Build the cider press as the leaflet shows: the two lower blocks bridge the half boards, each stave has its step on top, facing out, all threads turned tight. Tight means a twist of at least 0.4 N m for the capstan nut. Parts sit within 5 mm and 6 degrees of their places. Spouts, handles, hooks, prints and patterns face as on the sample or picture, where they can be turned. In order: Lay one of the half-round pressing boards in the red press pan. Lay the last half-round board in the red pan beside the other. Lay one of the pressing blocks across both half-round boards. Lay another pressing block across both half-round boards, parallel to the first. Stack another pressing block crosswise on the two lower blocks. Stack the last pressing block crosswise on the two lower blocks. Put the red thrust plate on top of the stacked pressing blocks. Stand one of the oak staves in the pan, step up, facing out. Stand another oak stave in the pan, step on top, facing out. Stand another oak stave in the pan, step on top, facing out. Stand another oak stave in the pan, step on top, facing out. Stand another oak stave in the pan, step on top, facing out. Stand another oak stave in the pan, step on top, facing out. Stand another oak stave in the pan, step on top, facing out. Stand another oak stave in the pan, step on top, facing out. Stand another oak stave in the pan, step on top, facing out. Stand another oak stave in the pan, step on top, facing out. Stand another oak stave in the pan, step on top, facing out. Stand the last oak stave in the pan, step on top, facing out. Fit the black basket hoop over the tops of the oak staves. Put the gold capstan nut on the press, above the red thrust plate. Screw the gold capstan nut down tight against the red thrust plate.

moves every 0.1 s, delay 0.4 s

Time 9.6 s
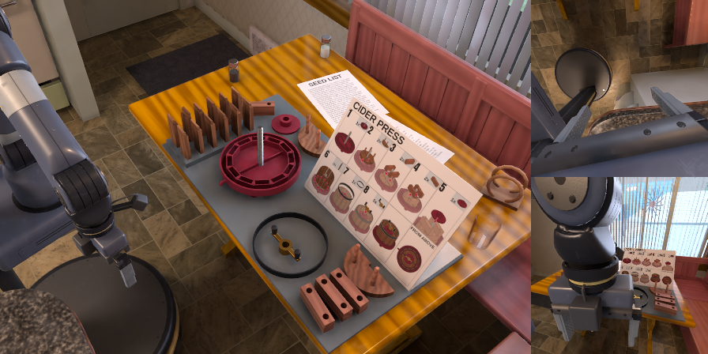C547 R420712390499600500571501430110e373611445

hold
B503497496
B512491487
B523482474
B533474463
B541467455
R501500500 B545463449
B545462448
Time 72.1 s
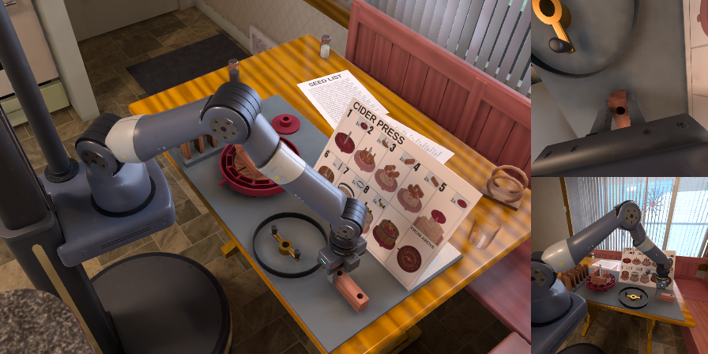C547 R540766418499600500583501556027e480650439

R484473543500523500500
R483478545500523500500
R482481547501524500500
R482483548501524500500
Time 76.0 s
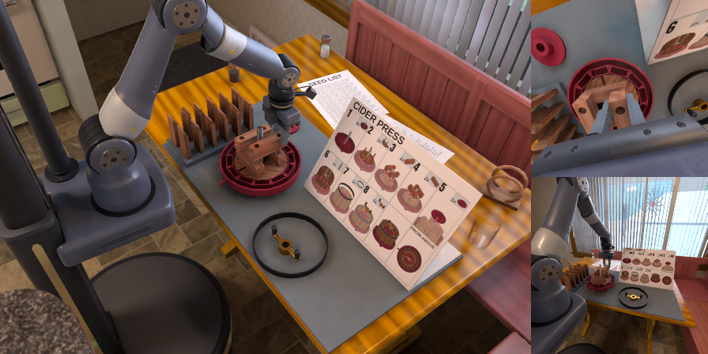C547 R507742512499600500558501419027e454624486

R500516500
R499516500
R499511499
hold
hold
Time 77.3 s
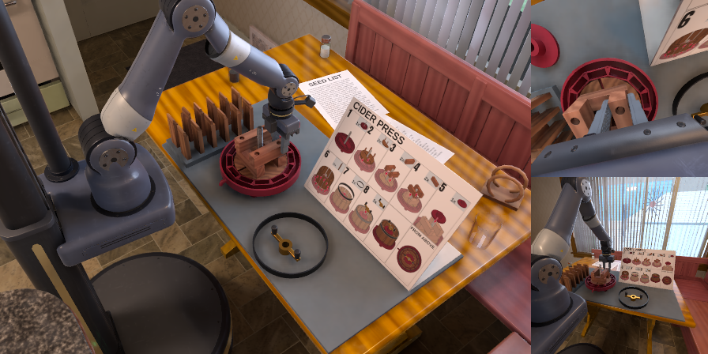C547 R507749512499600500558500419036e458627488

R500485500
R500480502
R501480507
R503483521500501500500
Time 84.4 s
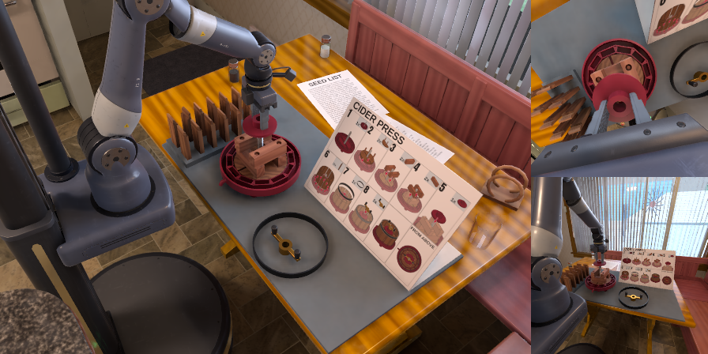C547 R493728513500600499549499413038e437614482

R500499499
hold
hold
R499506499
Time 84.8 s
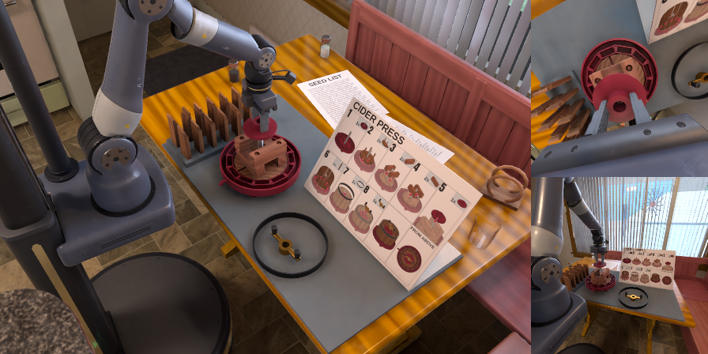C547 R493730513500600499549499413038e439615482

R499515499
R500520499
R500519500
R499514500
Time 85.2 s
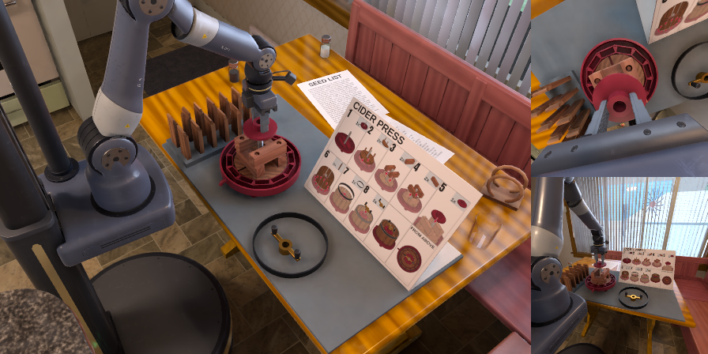C547 R493730513500600499549499413038e439615482

R499507499
R500502499
hold
hold
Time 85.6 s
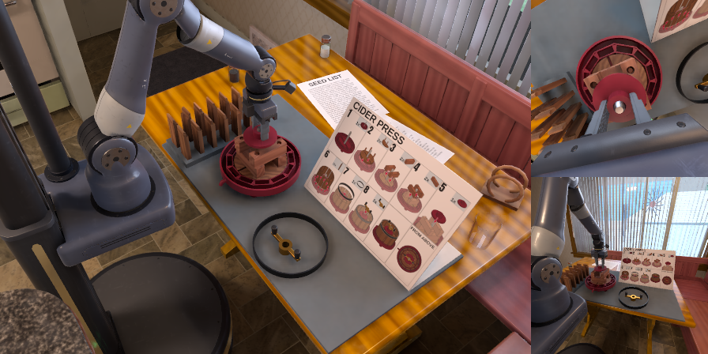C547 R493738513500600499549499413038e443618485

R499500499500500500515
hold
hold
hold
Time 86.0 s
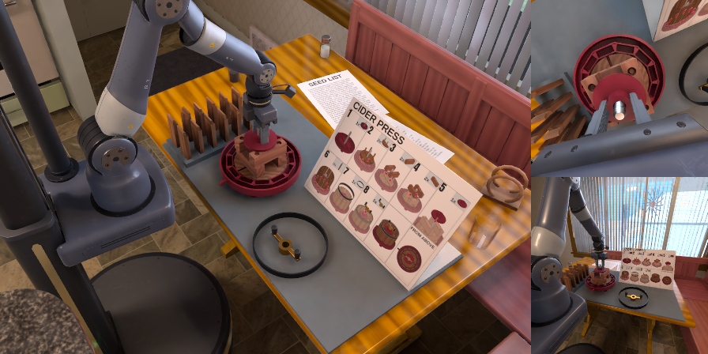C547 R493741514500600499549499413038e445619486

hold
hold
hold
hold
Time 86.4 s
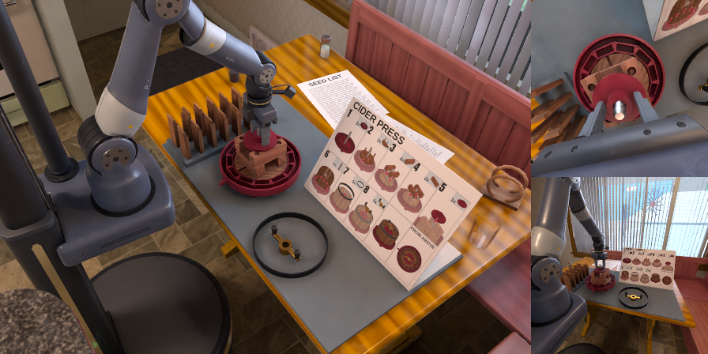C547 R493741513500600499549499413053e445619486

R500493499500501500500
R499486500501503500500
R497482500501506500500
R493482500500510500500
R481485502500517500500
R467491503500524500500
R457495505500531500500
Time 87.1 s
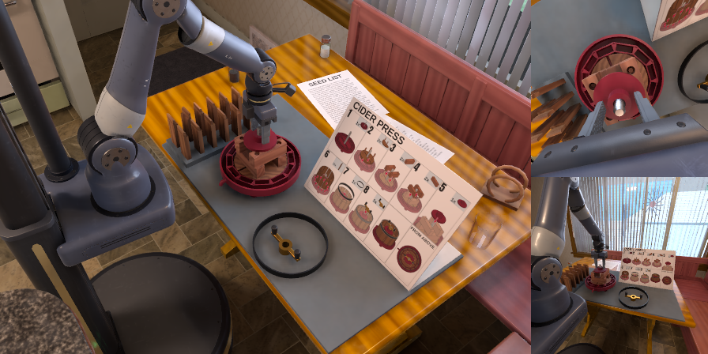C547 R493738514500600500547500412053e443617485

R451498507500535500500
R449501508500536500500
R450502508500536501500
R450503509500536501500
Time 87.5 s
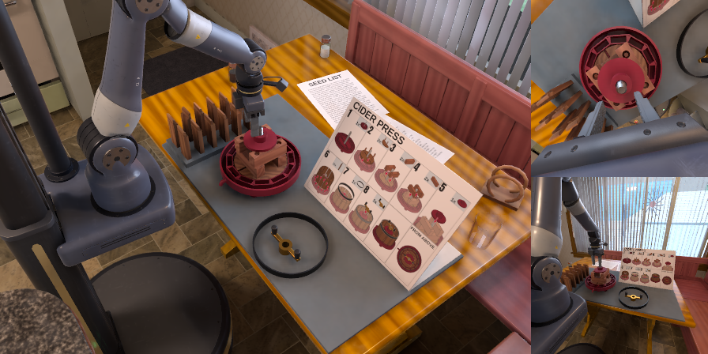C547 R485732515500600500524500403053e435613482

R450504511501536500500
R453506511501535500500
R458507510500531501500
R467508509500523501500
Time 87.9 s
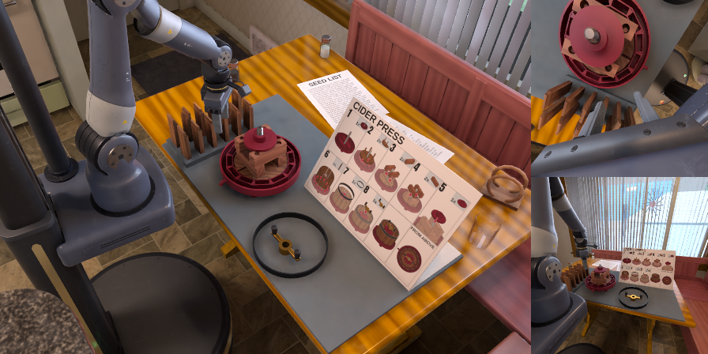C547 R463732518500600499471499404053e423610480

R474509508501516501500
R484510505501509500500
R493509502500504500500
R498505500
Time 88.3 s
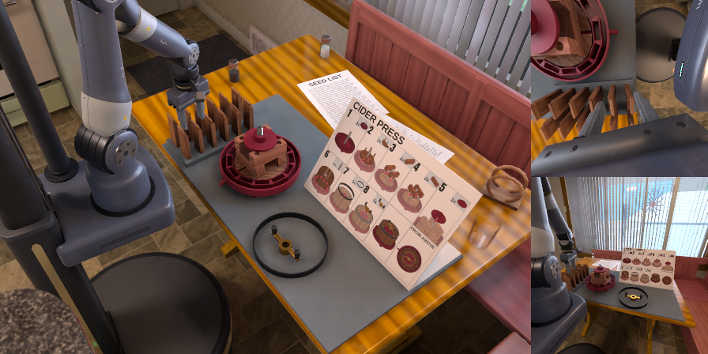C547 R443735523500600499428499430053e416609481

hold
hold
hold
R501500500
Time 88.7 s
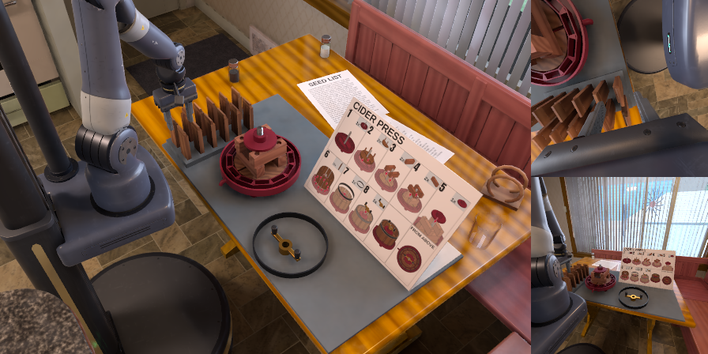C547 R435739525501600499418500443053e416610485

hold
R501500500
hold
hold
hold
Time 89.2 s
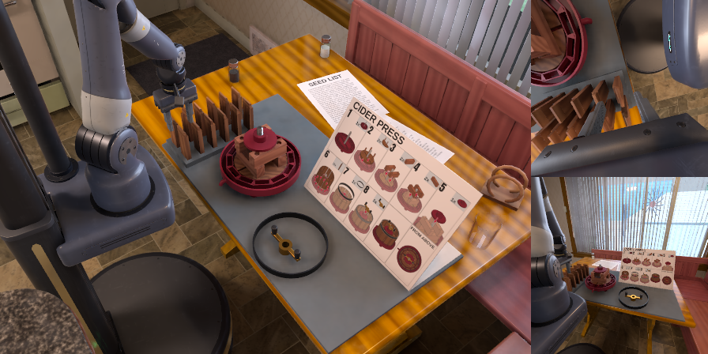C547 R435739525500600499418500443053e416610485

R500501499500500500469
R500502499
R500503499
R500504499
R500505499
R500506499
